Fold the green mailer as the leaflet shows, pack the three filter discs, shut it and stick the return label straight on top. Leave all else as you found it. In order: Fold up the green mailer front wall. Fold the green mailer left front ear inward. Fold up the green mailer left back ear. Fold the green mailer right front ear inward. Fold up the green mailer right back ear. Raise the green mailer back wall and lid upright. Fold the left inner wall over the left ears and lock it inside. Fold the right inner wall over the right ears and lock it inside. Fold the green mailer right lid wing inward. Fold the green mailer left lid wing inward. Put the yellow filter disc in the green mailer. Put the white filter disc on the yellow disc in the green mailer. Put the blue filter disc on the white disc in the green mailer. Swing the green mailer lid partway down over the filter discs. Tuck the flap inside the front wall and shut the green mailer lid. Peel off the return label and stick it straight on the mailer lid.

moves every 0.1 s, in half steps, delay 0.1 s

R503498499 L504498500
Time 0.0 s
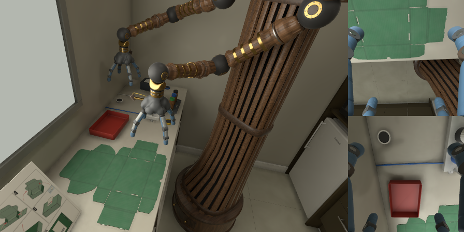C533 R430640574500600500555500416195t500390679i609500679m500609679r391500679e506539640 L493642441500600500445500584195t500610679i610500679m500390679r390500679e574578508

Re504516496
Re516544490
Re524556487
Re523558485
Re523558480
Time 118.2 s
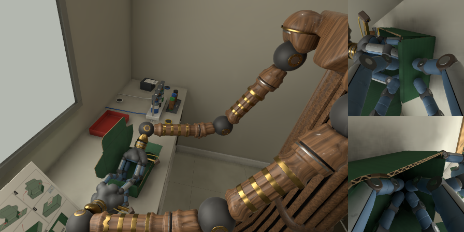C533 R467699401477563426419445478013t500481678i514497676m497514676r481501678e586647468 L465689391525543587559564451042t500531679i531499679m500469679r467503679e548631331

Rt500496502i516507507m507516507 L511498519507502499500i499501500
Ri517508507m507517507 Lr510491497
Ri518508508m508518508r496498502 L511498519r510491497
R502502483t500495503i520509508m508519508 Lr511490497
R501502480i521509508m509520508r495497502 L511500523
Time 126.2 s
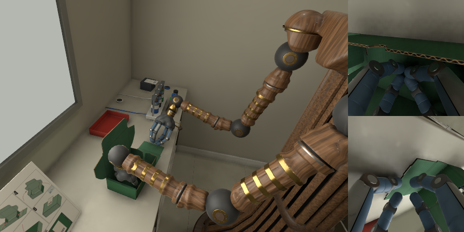C533 R495699482461572442460431440028t500476679i523500679m500524679r476500679e615655476 L473702417513590541546531417008t500510674i518500679m500482679r488497675e557639343

R497498492494500504500 L507526512t500516509r488506507
R497494492490500506500 Lt500518510r487505507
R499494493487500509500 Lt500518510r486505507
R500492491484500510500t500503499 Lt500520510r485505508
R500488491480500513500t500505499 Lt500521511r483504508
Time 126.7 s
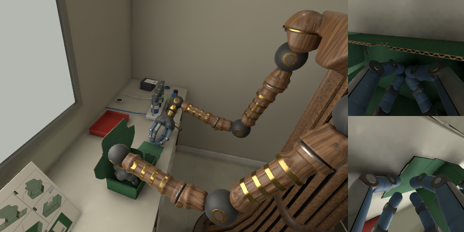C533 R495698481458566438463425445033t500472680i523500679m500524679r476500679e616656476 L473702418513590541546531417010t500512675i518500679m500482679r488500676e556638342

R498484490477500515500t500507498 Lt500522511r482504508
R497480487478498514500t500510497 Lt500523511r481503508
R496480485481498511500t500510496 Lt500523511r481503508
R496488485488500507500t500508497 Lt500524510r481503508
R499496488 Lt500525510r480503508
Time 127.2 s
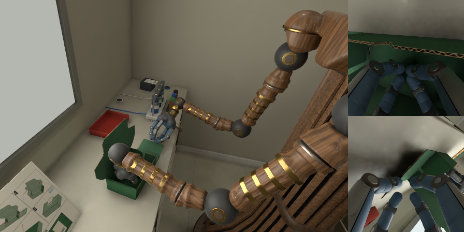C533 R495693481452552429471414457025t500480677i523500679m500524679r476500679e617656477 L472701419513590541546531417011t500513677i518500679m500482679r486501677e556638342

Rt500500501 Lt500526511r479503509
Rt500498502 Lt500527511
Rt500496502 Lr478502509
R499498488t500495502 Lt500528511r477502509
R497490483504498497500t500495502 Lr476502510
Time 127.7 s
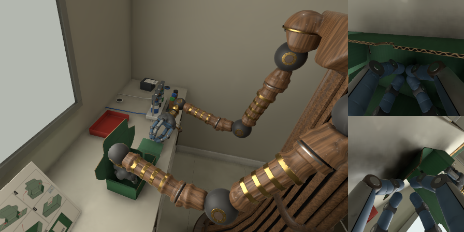C533 R495692480452550429472414458023t500482677i523500679m500524679r476500679e618656476 L472701419513590541546531417011t500513677i518500679m500482679r486501677e556638342

R494480477507498495500t500495502 Lt500529511
R491474473510500494500t500496502 Lr475502510
R490474471511500492500t500496502 Lt500530511r474501510
R491478469511498492500 Lt500530511r473501510
R490480466512498490500 Lt500531511r473501511
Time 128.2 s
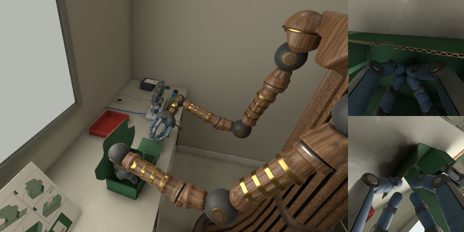C533 R493687477454558433468419451028t500476679i523500679m500524679r476500679e617656476 L472701419513590541546531417011t500513677i518500679m500482679r486501677e556638342

R485486453515500487500 Lr472501511
R479492438517500488500 Lr471500511
R478498431512500490500t500495502 Lt500531511r470499511
R477502433505502489500 Lr469499511
R476506439499506484500
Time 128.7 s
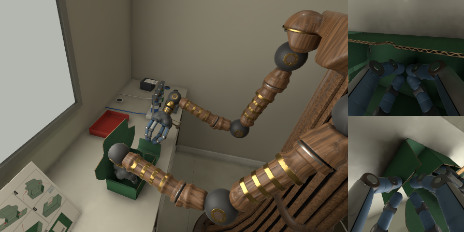C533 R489684465461571441460430441029t500475679i523500679m500524679r476500679e613655475 L472701419513590541546532417012t500514676i518500679m500482679r486502677e556638342

R477512451495508478500 Lt500532512r468498512
R489506486498508472500t500501500 Lr467498512
R500496522502508470500t500502500 Lr466498512
R506492538502510470500 Lr465497512
R508496542501516471500t500502499r499500500
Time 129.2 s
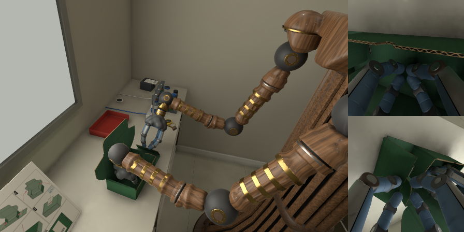C533 R486685460476579444440442445030t500475680i523500679m500524679r477500679e601652478 L472701419513590541546532417012t500514677i518500679m500482679r486502677e556638342

R510498538502520474500 Lt500533512r464497512
R509498536503524477500 Lr463496512
R512498539501526480500
R515498547500526482500 Lr462496512
R522498555497518487500 Lr461496512
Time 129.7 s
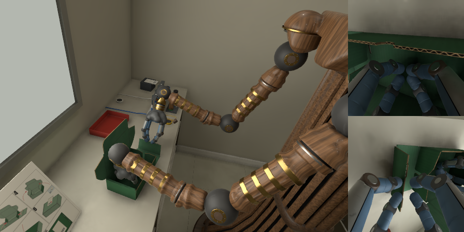C533 R489685471482584448418458461028t500476679i523500679m500524679r476500679e599651480 L472701419513590541546532417012t500515677i518500679m500482679r485501677e556638342

R524500556494508495500
R517500537 Lr461496512
R505500512 Lr461496512
Lt500533511
Lr461497512
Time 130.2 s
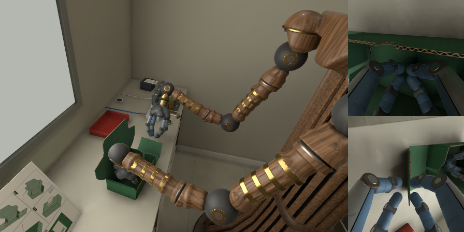C533 R493685481482583447414460467028t500476679i523500679m500524679r476500679e600651482 L472701419513590541546532417013t500515677i518500679m500482679r484500678e556638342

hold
Lr460497512
R498502499
hold
hold
hold
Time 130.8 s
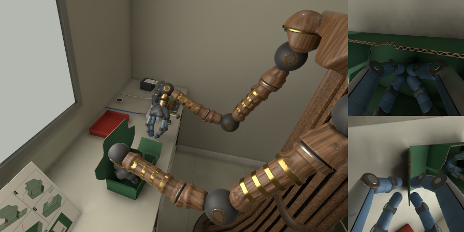C533 R493685480482583447414460467028t500476679i523500679m500524679r476500679e600651482 L472701419513590541546532417014t500516677i518500679m500482679r484500678e556638342

R492502485513500497500t500495500i505500500m500505500r495500500 Lr460496512
R487506471521498493500 Lr459496512
R486516469516498495500
R490528475 Lt500531511
R494536477i501500500
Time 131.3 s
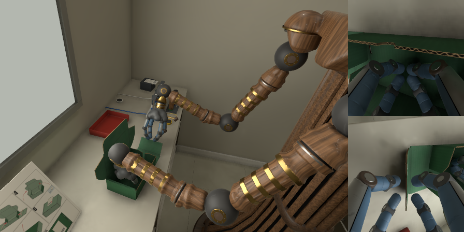C533 R490689475486589456413467462038t500471679i528500679m500529679r471500679e598651480 L472701419513590541546532417014t500516677i518500679m500482679r484500678e556638342

R495534479
R497520487
Lr458497511
R500500500
Lt500530511r458497512
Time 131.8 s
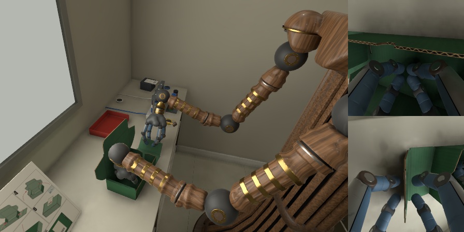C533 R490694473485588456413467462038t500471679i529500679m500529679r471500679e599651479 L473701419513590541546532417014t500516677i518500679m500482679r483499678e556638342

Rt500503500i497500500m500497500r503500500
Rt500505500i495500500m500495500r505500500
Rt500505500i495500500r505500500
Rt500505500i494500500m500495500r506500500
Rt500505500i494500500m500495500r506500500 Lr459499511
Rt500505500i494500500m500495500r506500500 Lt500529511
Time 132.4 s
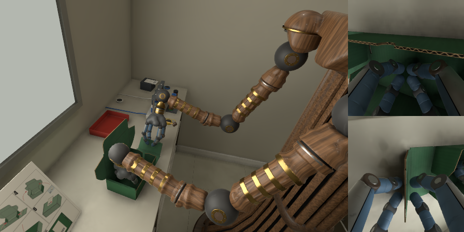C533 R490694473485588456414467462026t500478679i523500679m500523679r477500679e599651479 L473701419513590541546532417014t500516677i518500679m500482679r483499678e556638342

Rt500505500i494500500m500495500r506500500
Rt500505500i494500500m500494500r506500500 Lr460499512
Rt500505500i494500500m500494500r506500500 Lr460500512
Rt500505499i494500499m500494499r507500499
Rt500505500i493500499m500494500r507500499
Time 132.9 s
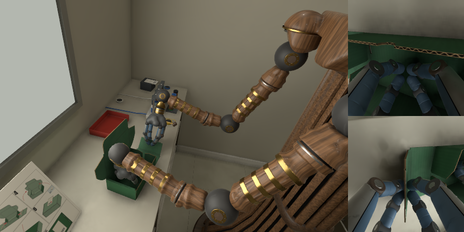C533 R490694473485588456413467462010t500486679i514500680m500515679r486500680e599651479 L473701419513590541546532417014t500516677i518500679m500482679r483499678e556638342

Rt500500499i498500499m500494500r502500499
Rt500505497i491500495m500492496r509500495 Lt500528511
Rt500511493i483499489m499485489r517501489 Lr460501511
Rt500515491i477499485m499480485r523501485
Ri479499486m499481487r521501486
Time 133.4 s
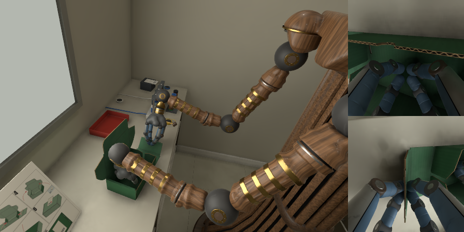C533 R490694473485588456414467462005t500487678i512500679m500512679r488499679e599651479 L473701419513590541546532417014t500516677i518500679m500482679r483499678e556638342

Ri480499487 Lr461502511
Rr520501487
Ri480498488 Lt500528511
hold
R499498497503500499500 Lr462503511
R494482486514500494500
R490466471527500491500 Lr462504511
R489458463529500492500
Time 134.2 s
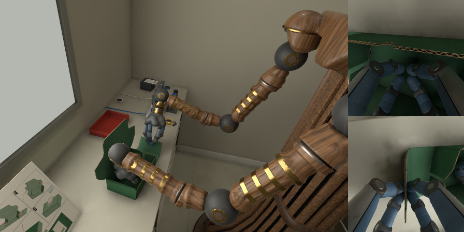C533 R489690470489593465412474459004t500488678i512501679m501512678r489499678e596650478 L473701419513590541546531417013t500515677i518500679m500482679r482499678e556638342

R489458463523500494500
R487462462518500495500 Lr463505511
R487464462513500495500
R486468460512500495500
R485472454513500495500t500512493i479497487r520502488 Lt500527510
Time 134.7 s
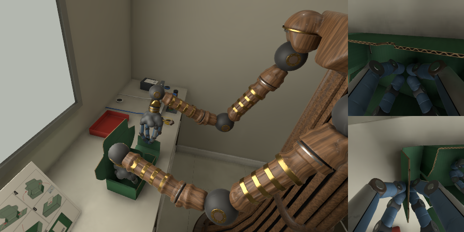C533 R486680461494598481411486456004t500488678i512501679m501512678r489498678e588647476 L473701419513590541546531417013t500516678i518500679m500482679r482499678e556638342

R485476450516498495500e462482495 Lr463506511
R485482450516498495500
R485490457514500494500 Lr464506511
R486494460511500496500i478496486m497480487r520505488e467482495
R487496462511498496500e464476523 Lr464507511
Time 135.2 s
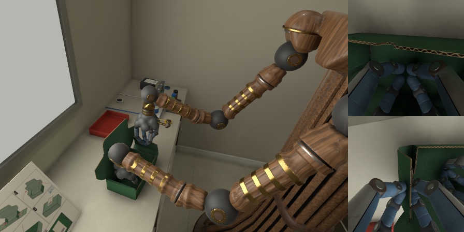C533 R483675451498600496411497455004t500488678i513501679m502512679r489497678e580643474 L473701419513590541546532417014t500516677i518500679m500482679r482499678e556638342

R489502463513498495500e453466546
R489508463517498493500e439452550
R489510463520498492500i478495486r520506488e433446541
R492512476512500495500m496480487r519507488e455462523 Lt500526510r464508511
R498510490502500496500
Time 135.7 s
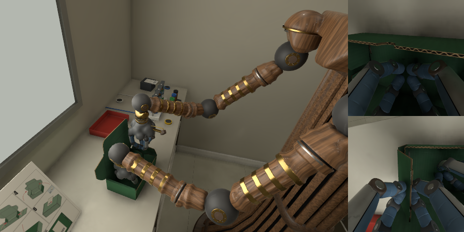C533 R480674443503599515411510455004t500488678i513501679m502512679r489497678e565632483 L473701419513590541546532417014t500516677i518500679m500482679r482499678e556638342

Lr465508511
hold
Rt500510494i482496489m497483489r516504491 Lr465509511
Rt500504498i493498496m499494496r506503497
Rt500499500i501500500m500501500r499500500
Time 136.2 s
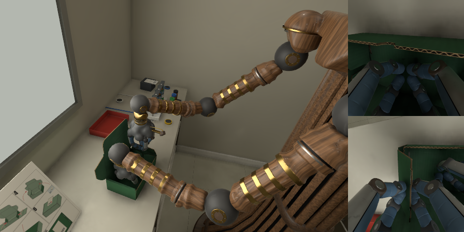C533 R480674442504599515411510456005t500488678i513501680m502513679r488498678e563630484 L472701419513590541546532417014t500516678i518500679m500482679r482499678e556638342

Rt500499500i501500500m500501500 Lt500525509
Rt500498500i501499500m499501500r498500500 Lr465509511
R500504500t500498500i501499499m499501499r498500500 Lr465510511
Rt500495500i505499499m499504499r494501500
Rt500488500i512498498m498511499r487503500
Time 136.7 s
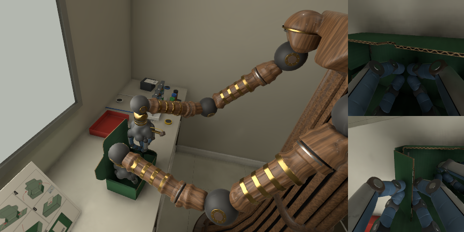C533 R480675442504599514411510455011t500485678i516502680m502516679r486497679e563630484 L472701419513590542546532417015t500517677i518500679m500482679r483500678e556638342

R500500500t500481500i518498498m498517499r480504499
Rt500487500i512499500m499512500r481504499 Lt500523509
Rt500495501r485503500
Ri501500501r491502500
Rt500501500i498500500m500498500r495500500
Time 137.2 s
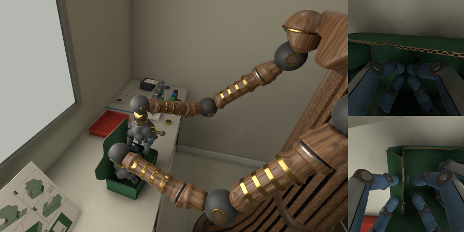C533 R480675442504599513411510455043t500468679i531500679m500531678r462501678e564631484 L472701419513590542546532417015t500517677i518500679m500482679r483500678e556638342

Rt500504497i493500497m500493497r507499498
Rt500505497i493500497r509499498 Lt500522509
Rm500495498r509499499
Rt500502500
hold
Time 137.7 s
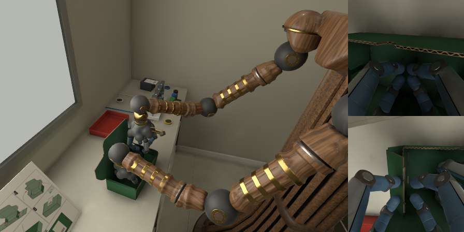C533 R480675442504599513411510455032t500472677i525500676m500524676r469500676e564631484 L472701419513590542546532417014t500517677i518500679m500482679r483500678e556638342

R501500503497500501500t500501500i499500500m500499500r502500500 Lt500521509
R505498518489500504500
R511496537479500505500t500501500i499500500m500499500
R516494548474500507500t500502500i499500500r502500500
R515494550473500509500t500502499i498500499m500498499r503500499
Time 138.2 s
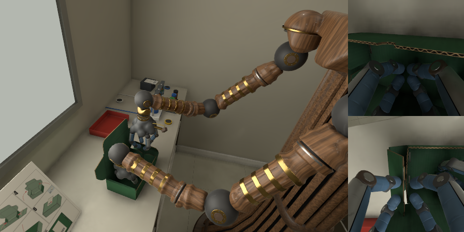C533 R482674448500600500411500455030t500474677i523500676m500523676r471500676e572636489 L472701419513590542546532417014t500516678i518500679m500482679r483500678e556638342

R515496547474500507500t500496502i507500503m500508503r498500502 Lt500521509r465510511
R515500547474500507500t500495502
R515502547476500508500i507500503 L511538501500500496500
R516500548476500508500r499500501
R513494542477500506500
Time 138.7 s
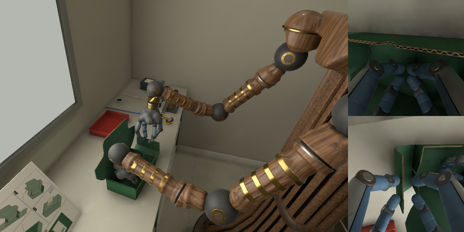C533 R485674459492597479412484456041t500470679i530500679m500530678r470500678e584642493 L472701419513590542546532417014t500516678i518500679m500482679r483500679e556638342

R510486534479500505500 Lt500520509
R509482531482500505500 Lr465511511
R510482529485500504500
R506488519490500502500
Lt500520508
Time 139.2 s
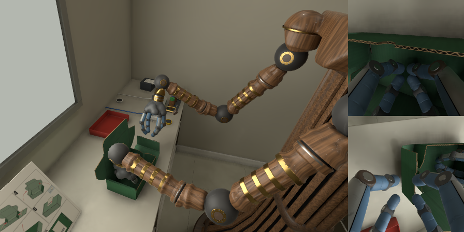C533 R488669468487591461413471460041t500470679i530500679m500531679r469500679e593645495 L472701419513590542546532417014t500516678i518500679m500482679r483500679e556638342

hold
hold
R505512507489500504500 Lr464511510
R511524519476500508500
R514532525471500510500 L513538502
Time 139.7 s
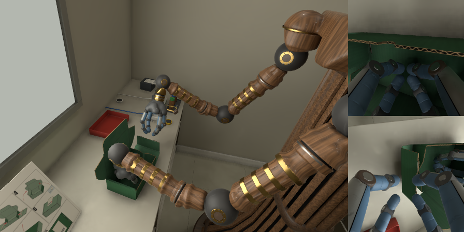C533 R489671470486589456413467462041t500470679i530500679m500531679r469500679e594646495 L472701419513590542546532417014t500516678i518500679m500482679r483500679e556638342

R514534522469500509500
R512540512469500509500
R505548503471500510500 Lr464512510
R499558488473500509500 Lt500520507
R494560477477502506500
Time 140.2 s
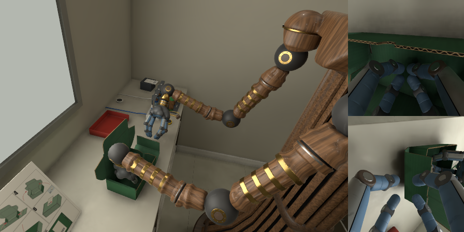C533 R491683472478569431418449475041t500470679i530500679m500531679r469500679e605651491 L472701419513590542546532417014t500516678i518500679m500482679r483500679e556638342

R489536463487502505500
R486506455 Lt500519508r463511510
R485490453 Lt500518508
R487488454503500499500
R485490453 Lt500518508
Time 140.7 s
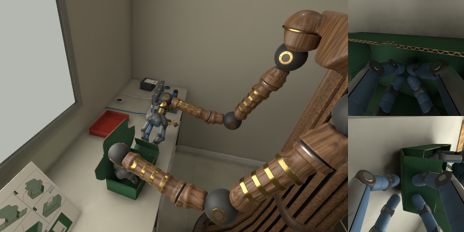C533 R488686462476564427419446479041t500470679i530500679m500531679r469500679e605651488 L472701419513590542546532417015t500517677i518500679m500482679r483500678e556638342

R485490453503500499500e490498502
R487490454505500498500
R486490455510500498500i501500500 Lt500518508
R485494457518500495500 Lr463511511
R489500463527500491500
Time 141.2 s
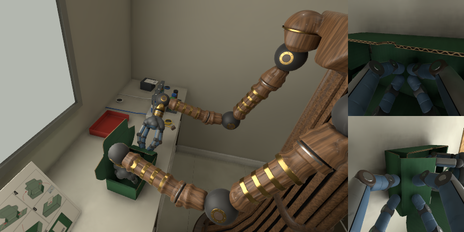C533 R484684449478571433417450474041t500470679i531500679m500531679r469500679e601651487 L472701419513590542546532417015t500517677i518500679m500482679r482500678e556638342

R494506472532500489500
R495510482534500490500
R496516489523500494500 Lr462511511
R498522495513500497500 Lt500517509
R500526500505500498500m499499500 Lr463511511
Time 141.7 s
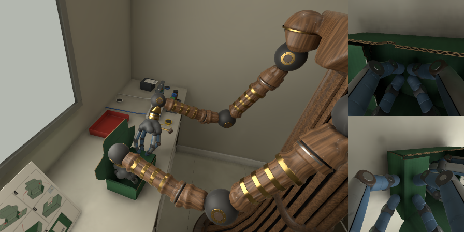C533 R483687445484586451414463464042t500470679i531500679m500531679r469500679e596649487 L472701419513590542546532417014t500516677i518500679m500482679r482500678e556638342

R500526500503500499500i499499500
R500528500 Lr463512511
R500526500 L511534501t500519508
R500516500 L510512498502498496500r463513510
Ri499498500 L511490496507498495500
